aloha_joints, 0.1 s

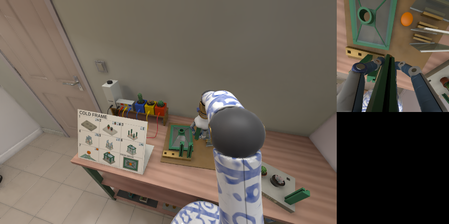R joints -37 25 -30 96 14 62 102, 512 114 167, 0 0 -100, -16 -99 0, 15, tips 0 -30 150, 7 5 147, -8 4 147. Torso joints 508. Base. Camera 23 173 722, 74 19 -64, 25 -97 0
[-0.647, 0.444, -0.526, 1.678, 0.251, 1.084, 1.781, 0.11, 0.000, -0.030, 0.150, 0.007, 0.005, 0.147, -0.008, 0.004, 0.147, 0.508, 0.000, 0.000, 0.000]

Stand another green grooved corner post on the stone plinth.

[-0.576, 0.406, -0.554, 1.785, 0.252, 1.017, 1.709, 0.00, 0.000, -0.020, 0.148, 0.003, 0.000, 0.145, -0.004, -0.001, 0.145, 0.508, 0.000, 0.000, 0.000]
